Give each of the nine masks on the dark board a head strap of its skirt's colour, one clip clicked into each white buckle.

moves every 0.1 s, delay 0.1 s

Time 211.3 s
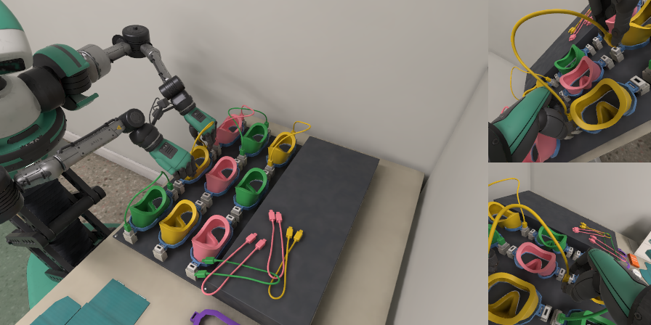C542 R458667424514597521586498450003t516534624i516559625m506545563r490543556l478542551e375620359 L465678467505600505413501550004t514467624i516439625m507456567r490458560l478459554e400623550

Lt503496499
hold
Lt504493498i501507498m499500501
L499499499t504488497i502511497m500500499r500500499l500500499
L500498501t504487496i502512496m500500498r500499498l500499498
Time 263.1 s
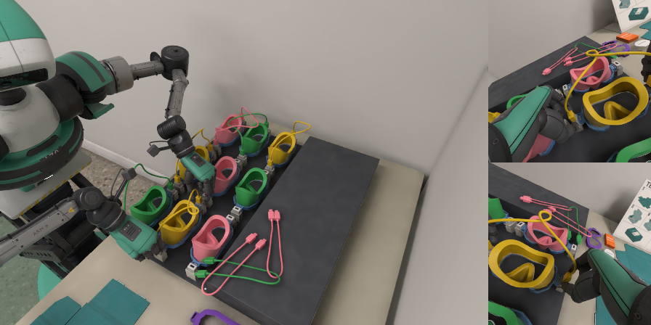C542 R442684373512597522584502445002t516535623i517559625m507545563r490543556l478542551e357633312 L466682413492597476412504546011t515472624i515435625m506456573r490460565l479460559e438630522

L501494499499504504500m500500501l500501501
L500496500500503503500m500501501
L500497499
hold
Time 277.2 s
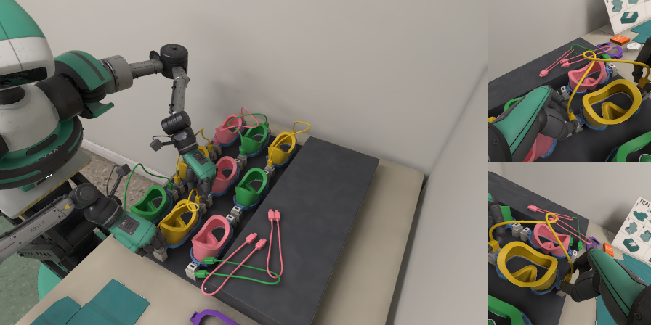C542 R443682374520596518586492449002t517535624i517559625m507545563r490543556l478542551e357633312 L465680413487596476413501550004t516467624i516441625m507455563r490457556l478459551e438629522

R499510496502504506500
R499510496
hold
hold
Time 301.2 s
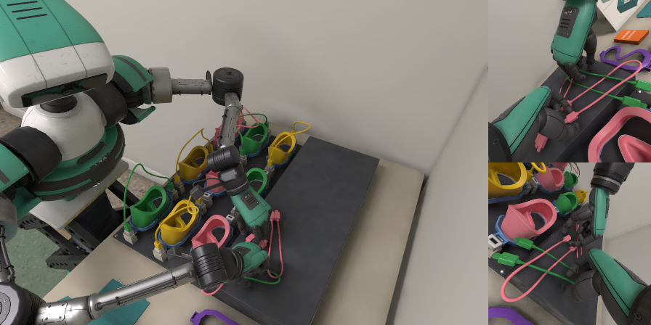C542 R501680349523597488540501592006t515532625i515562626m507544574r490540566l479539560e403636308 L502679379501600499429501570012t515473624i515435625m507457575r490460566l479461559e485631482

hold
Rt500504500i501496500 Lt500497500i500502500
Rt500506500i501494500 Lt500495500i500504500
Rt500506500i501494500 Lt500494500
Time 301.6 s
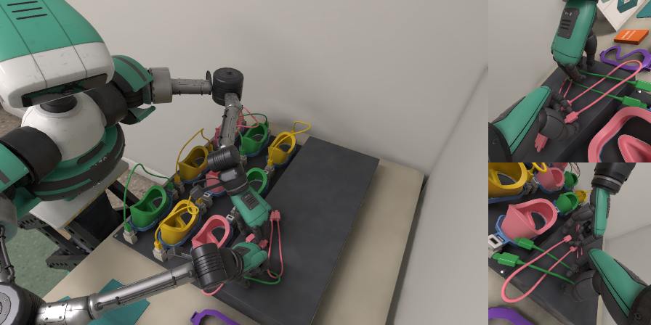C542 R501680349523597488540501592002t515535625i516559626m507544574r490540566l479539560e403636308 L502679379500600499429501570010t515472625i515436625m507457575r490460566l479461559e485631482

Rt500506500i501494500 Lt500494500i500504500
Rt500506499i501494499 Lt500494499i501504500
Rt500507500i501493499 Lt500494499i501504500
Rt500508499i501493498 Lt500496499i500502499
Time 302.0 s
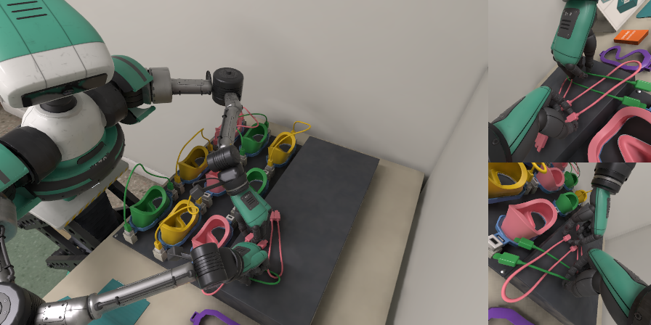C542 R501680349523597488540501592000t516539625i517555626m507544574r490540566l479539560e403636308 L502679379500600499429501570005t515468625i516439626m507457575r490460566l479461559e485631482

Lt501492498i501507498m500500498r500500499l500500499
Rt500506498 Lt501487496i502512496m500500497r500500497l501500497
Rt500511496i501488496m500500498r500500499l500500499 Lt501485495i502514495
Rt501516494i503482494m500500497r500500497l500500497 Lt501484495m500500497r500500497l501499497
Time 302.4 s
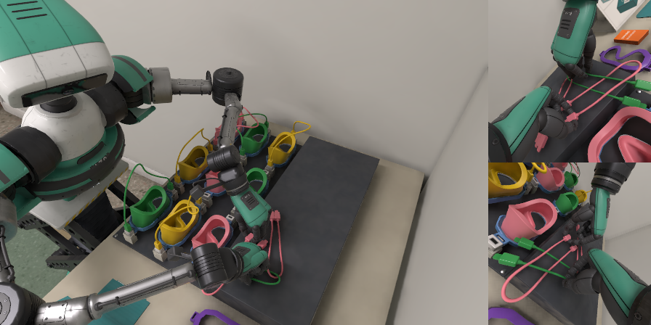C542 R501680349523597488540501592000t515540626i516555626m507544574r490540566l479539559e403636308 L502679379500600499429501570003t515466624i516440625m507456572r490460563l479461557e485631482

Rt501518493i503481493m500500497 Lm500500497r500500497l501499497
Rm500500497r500500497 Lm500500497
Rm500500497r500500497l501501498 Lm500500497r500500497l500500498
Rm500500497l501501498 Lt502485495m500500497r500499497l500500498
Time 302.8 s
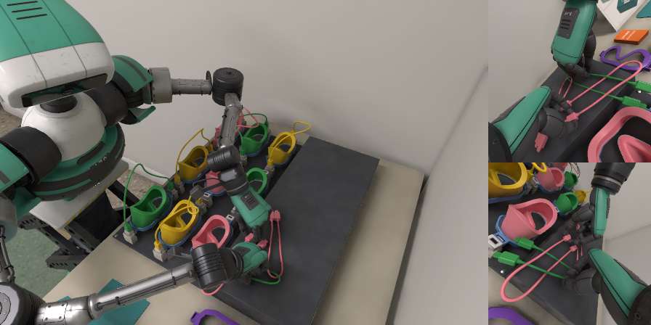C542 R501680349523597488540501592000t517541625i519552626m507544570r491540562l479539556e403636308 L502679378500600499429501570003t515466624i516441625m507456569r490460560l479460554e485631482

Rm500500497r500500497l501501498 L500498500
Rm500500497r500500497l500500498 L500494500m500500497r500499498l500499498
Rm500500497l500500498 L500485500
Rm500500497r499501497l500500498 L500476499m500500497r500499498
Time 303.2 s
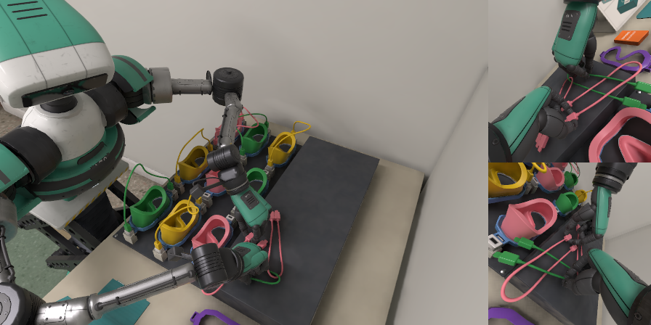C542 R502680349523597488540501592000t517541625i519552626m507544566r491540559l479540553e403636308 L502677378500600499429501570003t515466624i516440625m507456565r490459558l479460552e485630482

Rm500500497l500501498 L498467499
Rm500501498 L496462497m500499498l500499499e502482495
Rr500501499l500501499 L495458497r499499499e502479494
Rm500501499r500502499 L495455496501500500500
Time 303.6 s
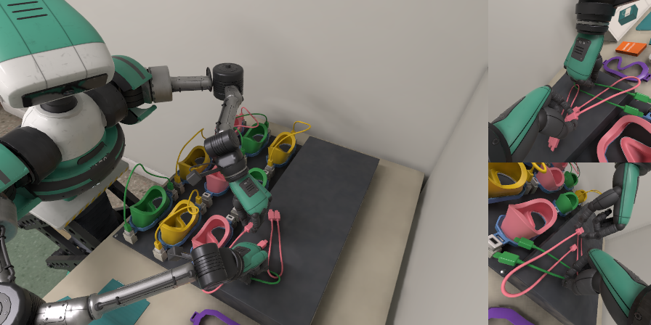C542 R501680349523597488540501592000t517541625i519552626m507544563r490541557l479541552e403636308 L501663378501600499429501570003t515466624i516440625m507455563r490458556l478459551e486624481

R501499499 L495453496
R503499499 L495454496500500499500
R507499498e507496504 L495457498498499498500
R511500498 L496460500497499498500
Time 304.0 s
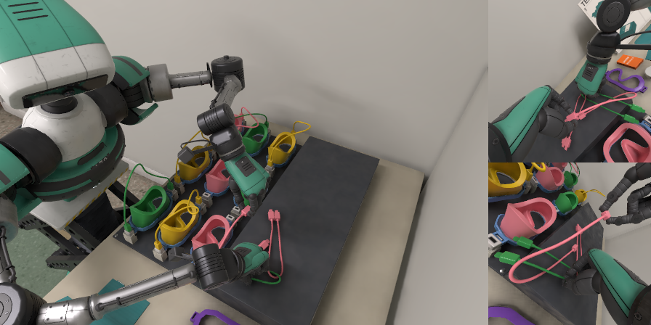C542 R503680349523597489540501592000t517541625i519552626m507545563r490543556l478542551e404636308 L499645376502600498428503570003t515466624i516440625m507455563r490457556l478458551e486617478

R515499497 L497463502497498497500
R516500496 L498465503496498496500
R518499495 L497465503496498495500e497484504
R518499495 L498465504496497496500
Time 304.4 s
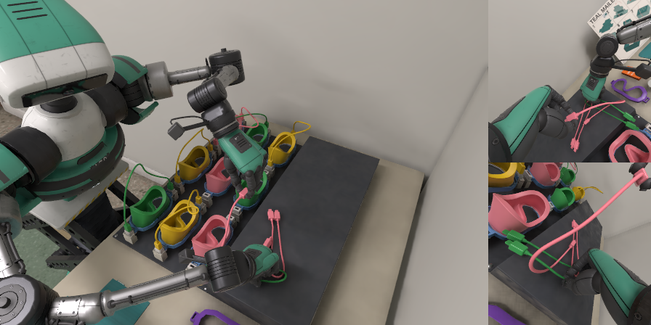C542 R509680347523597489540501592000t517541625i519552626m507545563r490543556l478542551e409635312 L498631377507600493427510568003t515466624i516440625m507455563r490457556l478458551e485611478

R518499495 L497464503496497496500
R517499495 L497465503496498496500
R518499496 L497465503496498495500
R518499496 L498465503496498495500
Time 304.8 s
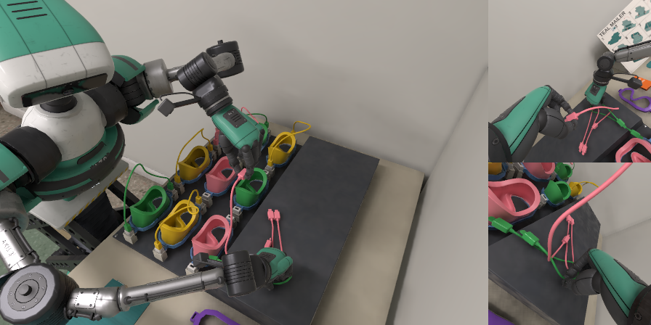C542 R516679345523597489540501592000t517541625i519552626m507545563r490543556l478542551e416635317 L497617378514598488426518564003t515466624i516440625m507455563r490457556l478458551e484606479

R517499496 L498466503496497495500
R514499496 L497468503496498496500
R510499497 L498475503497498497500
R506499499 L498484502498499498500e497491500
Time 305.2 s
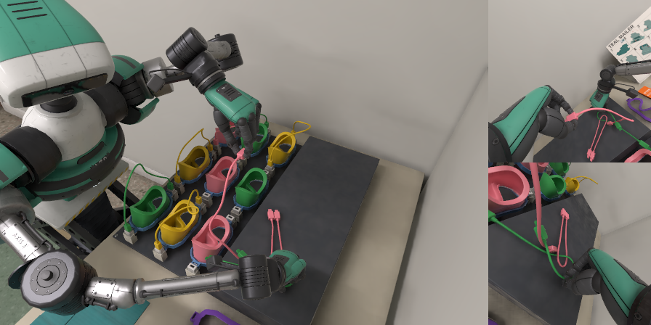C542 R522679344523597488540502592000t517541625i519552626m507545563r490543556l478542551e421634323 L496604379519597484425525561003t515466624i516440625m507455563r490457556l478458551e483602478

R503500499 L499492500
L499497500500500499500
hold
hold
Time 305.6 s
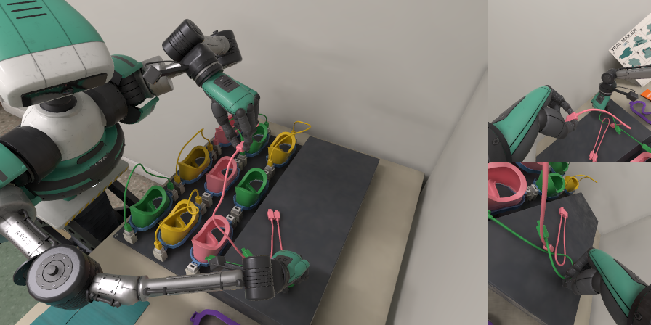C542 R523679344523597488540502592000t517541625i519552626m507545563r490543556l478542551e422634324 L496602380521596483425527560003t515466624i516440625m507455563r490457556l478458551e482600478

hold
L499495500499500499500
L498490500
L495482500497499497500
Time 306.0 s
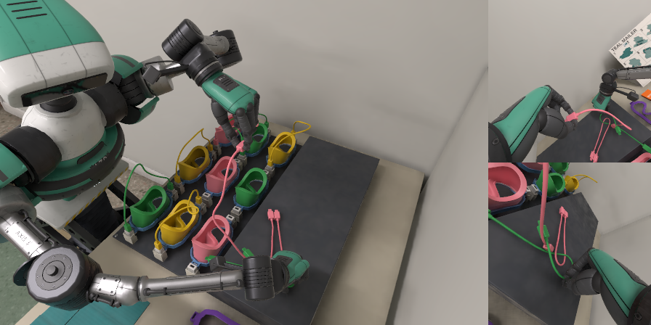C542 R523679343523597488540502592000t517541625i519552626m507545563r490543556l478542551e422634324 L496601380522596483425528560003t515466624i516440625m507455563r490457556l478458551e482600478

L494477500497499496500
L493472500496498495500
L493471501496498495500
R500499500 L492470500496498494500
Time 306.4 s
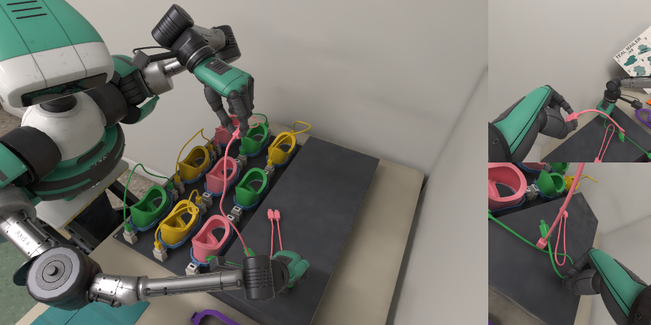C542 R523679343523597488540502592000t517541625i519552626m507545563r490543556l478542551e422634324 L494591379528594478426535557003t515466624i516440625m507455563r490457556l478458551e481596477

L492470500496499494500e494486498
L492470500496499495500e493485498
L493470501496499495500
L493472500496499495500
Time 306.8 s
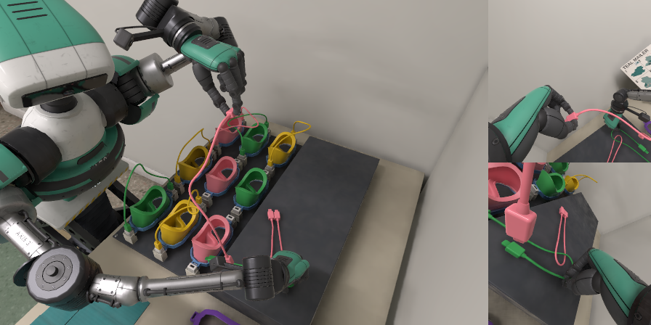C542 R523679343523597488540502592000t517541625i519552626m507545563r490543556l478542551e422634324 L491579379535590474428544553003t515466624i516440625m507455563r490457556l478458551e478590475

L493474500496499495500
L495480500497499496500
L497487500498499497500
L499494500
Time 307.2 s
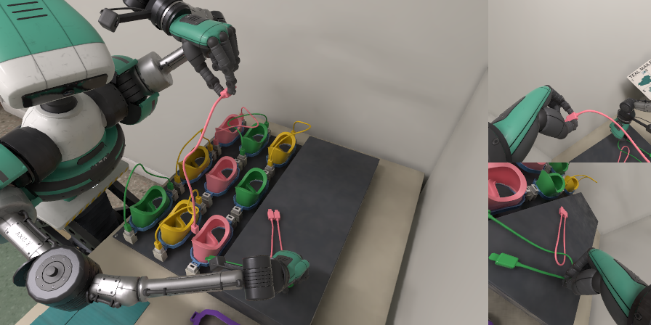C542 R523679343523597488540502592000t517541625i519552626m507545563r490543556l478542551e422634324 L489570379541587471430550551003t515466624i516440625m507455563r490457556l478458551e477587474

hold
hold
hold
L499500500
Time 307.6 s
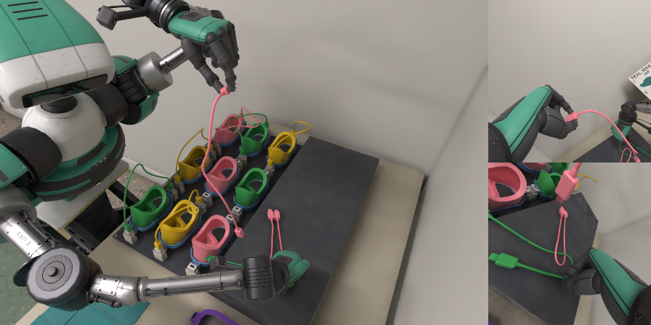C542 R523679343523597488540502592000t517541625i519552626m507545563r490543556l478542551e422634324 L489570379541586471430550550003t515466624i516440625m507455563r490457556l478458551e477587474

hold
hold
hold
hold
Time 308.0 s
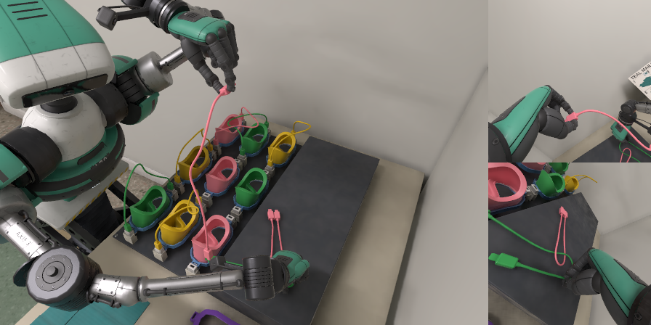C542 R523679343523597488540502592000t517541625i519552626m507545563r490543556l478542551e422634324 L489570379541586471430550550003t515466624i516440625m507455563r490457556l478458551e477587474

hold
hold
hold
hold
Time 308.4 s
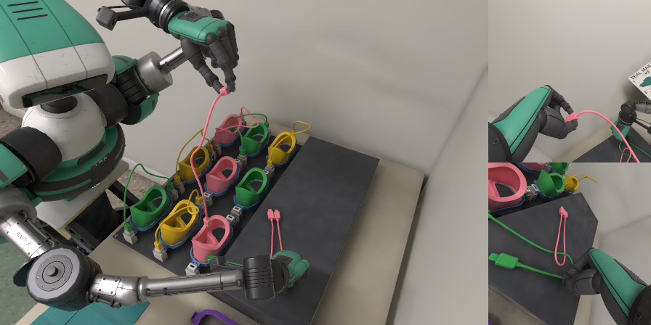C542 R523679343523597488540502592000t517541625i519552626m507545563r490543556l478542551e422634324 L489570379541586471430550550003t515466624i516440625m507455563r490457556l478458551e477587474

hold
hold
hold
hold
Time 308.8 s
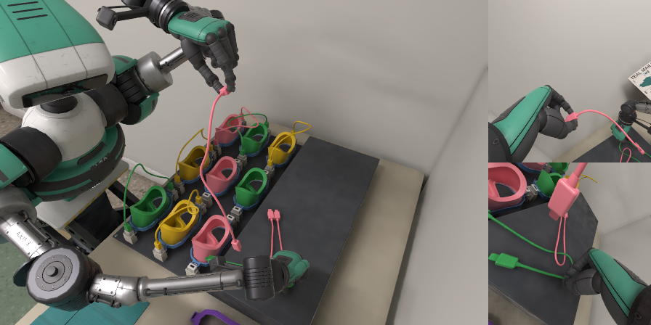C542 R523679343523597488540502592000t517541625i519552626m507545563r490543556l478542551e422634324 L489570379541586471430550550003t515466624i516440625m507455563r490457556l478458551e477587474

hold
hold
hold
hold
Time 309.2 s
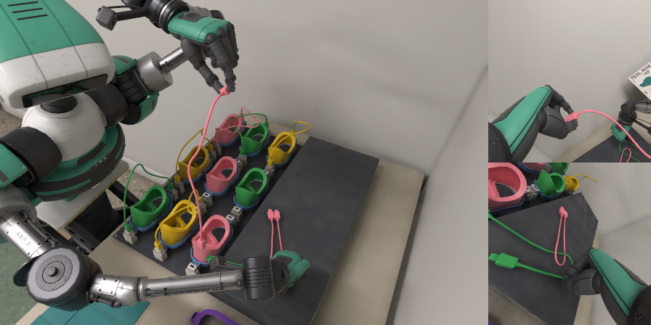C542 R523679343523597488540502592000t517541625i519552626m507545563r490543556l478542551e422634324 L489570379541586471430550550003t515466624i516440625m507455563r490457556l478458551e477587474

hold
hold
hold
hold
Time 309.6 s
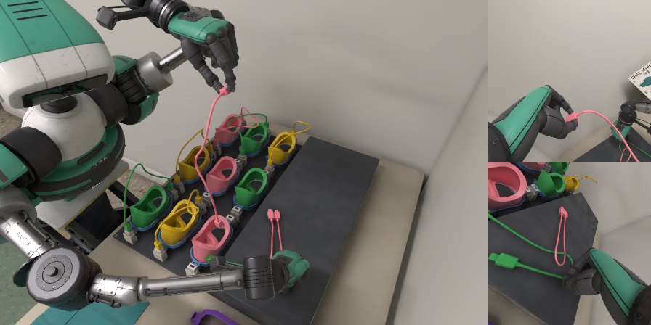C542 R523679343523597488540502592000t517541625i519552626m507545563r490543556l478542551e422634324 L489570379541586471430550550003t515466624i516440625m507455563r490457556l478458551e477587474

hold
Lt502486496i502514495
hold
hold
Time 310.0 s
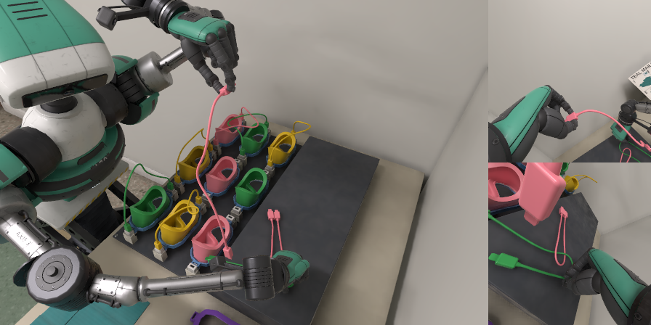C542 R523679343523597488540502592000t517541625i519552626m507545563r490543556l478542551e422634324 L489570379541586471430550550003t515466624i516440625m507455563r490457556l478458551e477587474

hold
hold
hold
hold
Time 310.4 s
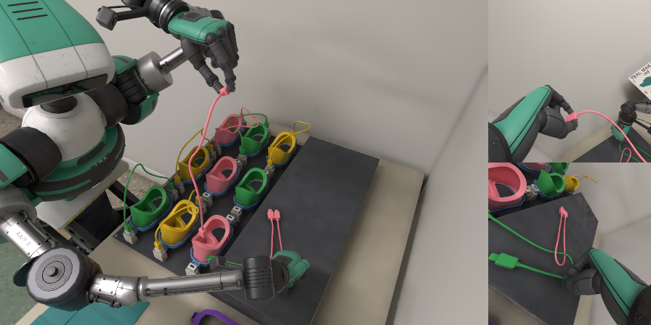C542 R523679343523597488540502592000t517541625i519552626m507545563r490543556l478542551e422634324 L489570379541586471430550550003t515466625i516440625m507455563r490457556l478458551e477587474

hold
hold
hold
hold
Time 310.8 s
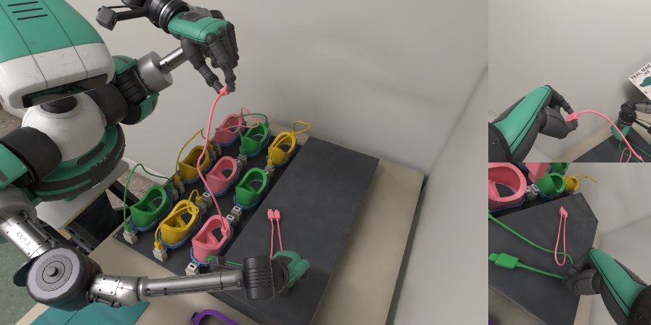C542 R523679343523597488540502592000t517541625i519552626m507545563r490543556l478542551e422634324 L489570379541586471430550550003t515466625i516440625m507455563r490457556l478458551e477587474

hold
hold
hold
hold
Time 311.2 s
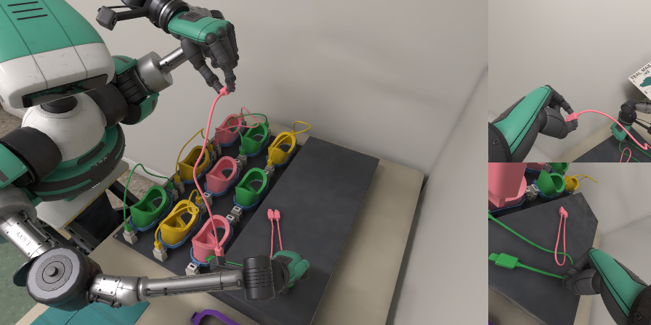C542 R523679343523597488540502592000t517541625i519552626m507545563r490543556l478542551e422634324 L489570379541586471430550550003t515466625i516440625m507455563r490457556l478458551e477587474

hold
hold
hold
hold
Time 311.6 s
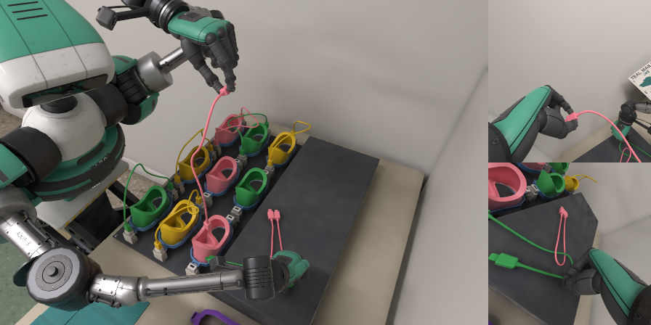C542 R523679343523597488540502592000t517541625i519552626m507545563r490543556l478542551e422634324 L489570379541586471430550550003t515466625i516440625m507455563r490457556l478458551e477587474

Rt500516494i500485494 L506501505
Rt499507497i499494497m500499503r500499502l500500501 L514504511500501500500
Rt498492499i497508500m500499506r500499504l501498505 L527507521500502500500
R500499501t499485499i497516499m500497509r500499506l501498507 L537509529500503500500e504520533
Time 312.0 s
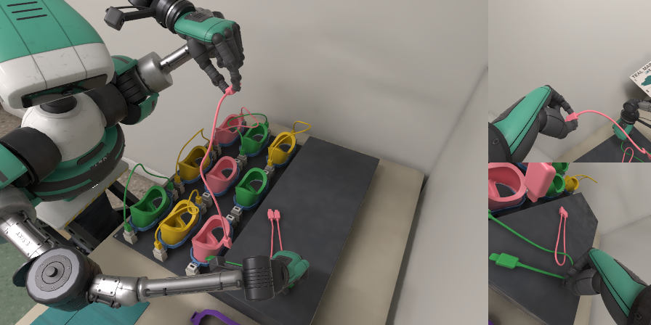C542 R523679343523597488540502592000t515540625i518553626m507544565r490542558l478541553e422634324 L494572383541586470431550551003t515466625i516440625m507455563r490457556l478458551e478590478

R500494501t500483499i497517499m500499508r500499505 L543511534499503501500
R500487500m499500506r500500502l500499504 L545512535499503500500
R500476500t500495500i499505500m500500502r500500502l500500502 L545513535500503500500
R500468501500501501500t500500501m500501501r500500502e503481501 L545512535500503500500
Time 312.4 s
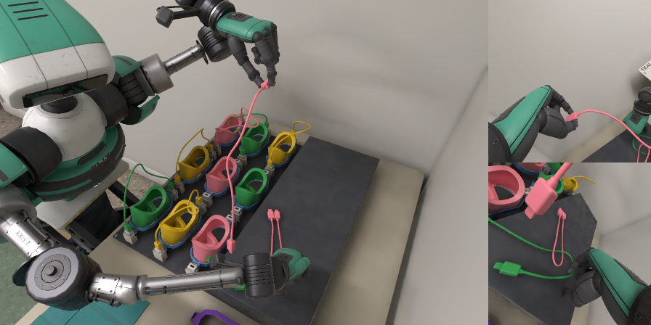C542 R523674343523597488540502591017t515524624i515570625m506543574r490541563l479539559e422632323 L512576396539586468433550554003t515466625i516440625m507455563r490457556l478458551e479600492

R503467506501507503500i500499501l500500501 L546512536500503500500
R506473511503514505500t500501500r500500502 L546512536500503500500
R509485518505522508500i500499500 L546513536500503500500
R512492522508528510500r500499501 L545513534499503500500
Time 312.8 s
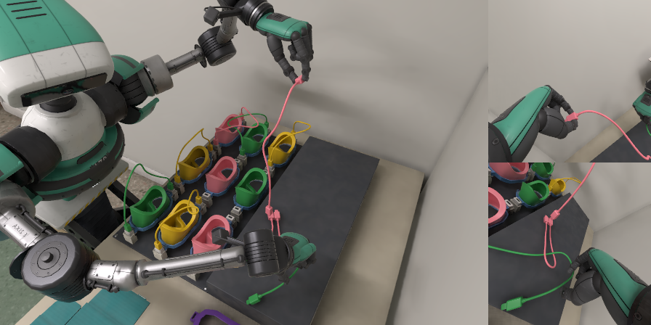C542 R524664347515598488556501583016t515525624i515569626m507544574r490541565l478539560e424625326 L530581411538587467435550557003t515466625i516440625m507455563r490457556l478458551e477608502

R513497525509532510500 L540513530499503499500e495510515
R513498525510533509500 L533513525
R512498525511533508500e507492510 L520513516500501499500
R511497525512533506500 L509515508
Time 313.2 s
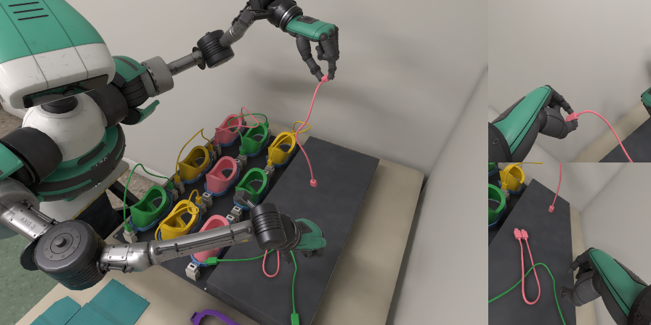C542 R529663358500600499586501551016t515525624i515569625m507544574r490540566l478539560e427623330 L544587421537586465437551559003t515466625i516440625m507455563r490457556l478458551e475612506

R511498525513534505500 L502516502
R510499525513534504500 L500517500
R510500524512532502500 L499516500
R509502524511528501500 L499517500
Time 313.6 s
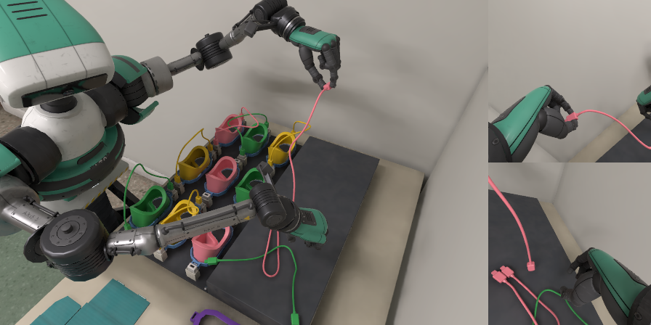C542 R533663368499599517600500508016t515525624i515569625m507544574r490540566l478539560e428621333 L544593421537586465437551559003t515466625i516440625m507455563r490457556l478458551e473614509

R507508526509521500500 L499515500
R506513526506513500500 L499514500
R504519525502506500500e507503513 L500511500500501501500
R503520523 L500508500
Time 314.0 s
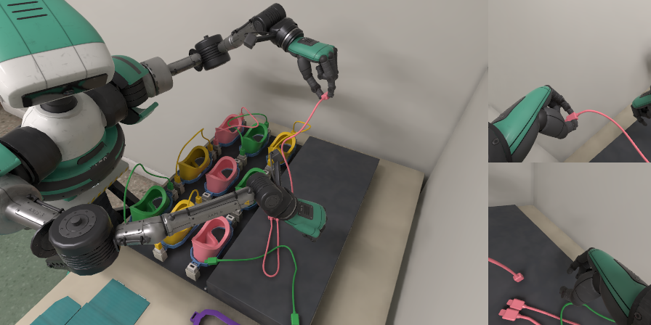C542 R536667378504597525599500487016t515525624i515569625m507544574r490540566l478539560e431622337 L544599421537586465437551559003t515466625i516440625m507455563r490457556l478458551e472617511

R502517517500501500500
R501511512
hold
hold
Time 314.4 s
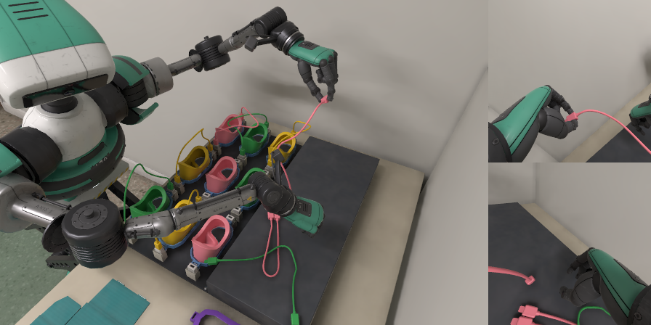C542 R537673384504597525599500487016t515525624i515569625m507544574r490540566l478539560e432623340 L544600421536586465437551559003t515466625i516440625m507455563r490457556l478458551e472617512

R500500500
R500500500
Lt503486496
R498500502500502499500
R495501507501506496500
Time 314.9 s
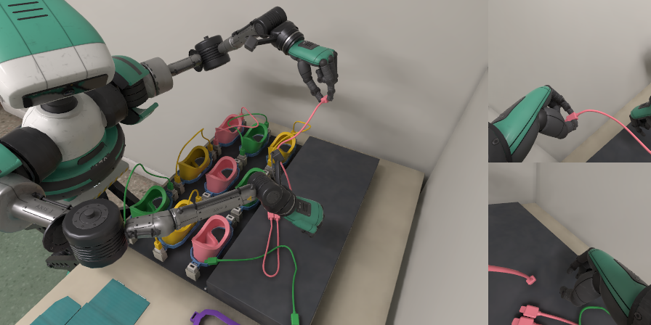C542 R537673384504597525599499486016t515525624i515569625m507544574r490540566l478539560e432623340 L544600421536586465437551559003t515466625i516440625m507455563r490457556l478458551e472617512

R490504515502513493500
R485506523503519489500e495504489
R484506528503522487500
R486506529503521487500
